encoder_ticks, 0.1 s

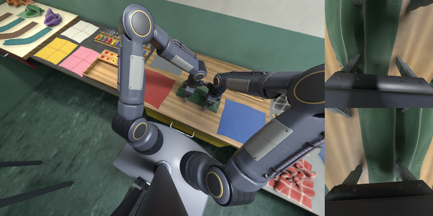R joints -27 43 -6 104 -22 42 -54, 432 -54 837, 0 0 -100, 100 6 0, 90. L joints -2 44 25 106 -48 52 -28, 428 68 839, 0 0 -100, -100 -6 0, 92. Torso joints 473. Base. Head 30 66. Camera 25 30 1463, 35 20 -92, 50 -87 0
1746,2539,1982,3235,1800,2529,1431,90,2030,2553,2336,3254,1502,2645,1727,92,473,0,0,2048,2386,2800

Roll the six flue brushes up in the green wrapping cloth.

1746,2540,1981,3236,1800,2528,1432,87,2030,2553,2336,3257,1502,2643,1728,89,473,0,0,2048,2386,2800
